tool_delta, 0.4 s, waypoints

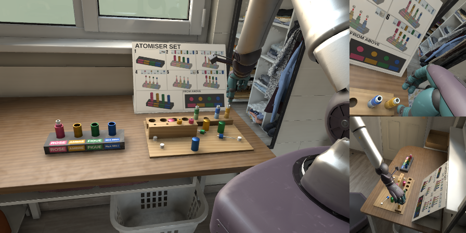R 240 358 851, 1 100 5, 19 -5 98, 30, tips 15 24 125, 23 69 126, 6 69 125, -10 40 66, -22 39 60. Camera 479, 3 47 88, 100 -7 0

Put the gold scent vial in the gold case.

R500499545499500501499t500500500i500501500m500500500r500500500l500500500
